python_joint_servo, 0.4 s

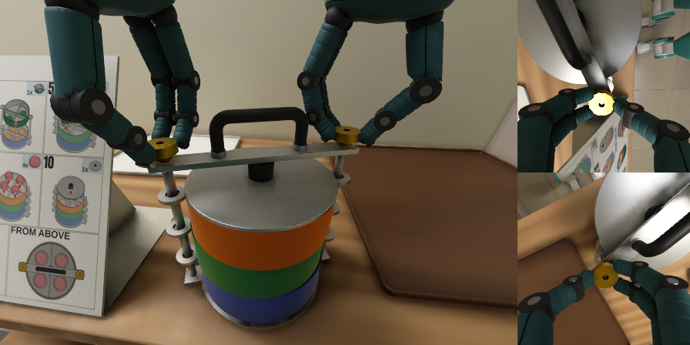R joints 95 54 -73 113 96 -86 18, 403 -96 196, 2 3 -100, 49 87 4, 18, tips 0 -18 145, 12 18 146, -12 17 147. L joints 110 55 -89 120 -79 74 -109, 369 84 196, 4 -1 -100, -97 25 -4, 19, tips 0 18 145, 12 -18 146, -12 -19 146. Torso joints 481. Base. Head -1 30. Camera 199 -1 261, 87 -1 -50, -1 -100 0
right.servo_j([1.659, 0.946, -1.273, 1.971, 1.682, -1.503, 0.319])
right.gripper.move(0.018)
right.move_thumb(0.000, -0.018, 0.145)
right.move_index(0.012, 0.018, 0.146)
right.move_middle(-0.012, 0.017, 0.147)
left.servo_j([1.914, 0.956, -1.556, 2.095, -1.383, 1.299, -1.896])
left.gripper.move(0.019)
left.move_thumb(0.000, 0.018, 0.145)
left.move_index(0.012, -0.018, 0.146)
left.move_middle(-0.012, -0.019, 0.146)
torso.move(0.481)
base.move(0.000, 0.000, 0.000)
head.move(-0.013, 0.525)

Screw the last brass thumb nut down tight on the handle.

right.servo_j([1.699, 0.933, -1.310, 1.984, 1.671, -1.502, 1.240])
right.gripper.move(0.003)
right.move_thumb(0.000, -0.010, 0.142)
right.move_index(0.012, 0.011, 0.145)
right.move_middle(-0.012, 0.009, 0.144)
left.servo_j([1.845, 0.975, -1.483, 2.083, -1.383, 1.329, -2.816])
left.gripper.move(0.004)
left.move_thumb(0.000, 0.009, 0.142)
left.move_index(0.012, -0.013, 0.144)
left.move_middle(-0.012, -0.012, 0.144)
